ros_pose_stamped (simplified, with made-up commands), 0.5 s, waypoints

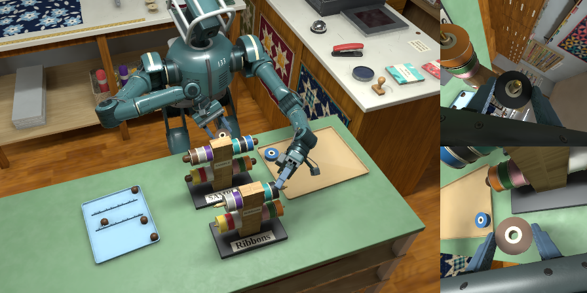R 408 -32 150, 44 40 -80, 17 -92 -36, 57. L 749 37 212, 62 -75 -22, 34 0 94, 57. Base. Camera 1426 -358 1219, -65 21 -73, 31 95 -1
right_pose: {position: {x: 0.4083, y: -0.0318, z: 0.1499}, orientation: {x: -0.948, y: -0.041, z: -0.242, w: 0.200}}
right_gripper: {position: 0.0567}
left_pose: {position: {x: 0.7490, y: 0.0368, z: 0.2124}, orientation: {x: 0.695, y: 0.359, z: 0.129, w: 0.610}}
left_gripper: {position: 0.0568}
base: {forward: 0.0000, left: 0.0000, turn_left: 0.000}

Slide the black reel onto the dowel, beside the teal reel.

right_gripper: {position: 0.0488}
left_pose: {position: {x: 0.7491, y: 0.0367, z: 0.2122}, orientation: {x: 0.695, y: 0.357, z: 0.127, w: 0.611}}
left_gripper: {position: 0.0688}
base: {forward: 0.0000, left: 0.0001, turn_left: 0.000}
